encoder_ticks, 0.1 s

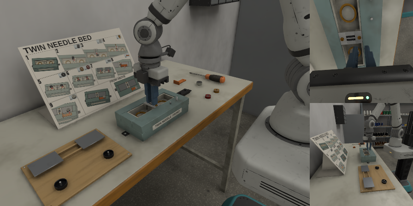R joints -25 19 120 0 41 119, 456 185 893, 0 0 -100, -100 6 0, 14. Torso joints 436. Base. Camera 38 640 1229, 58 -65 -49, -76 -65 -4
1763,2266,3413,2046,2513,3400,14,436,0,0,2048

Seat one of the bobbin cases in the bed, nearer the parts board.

1696,2289,3370,2046,2532,3256,14,436,0,0,2048
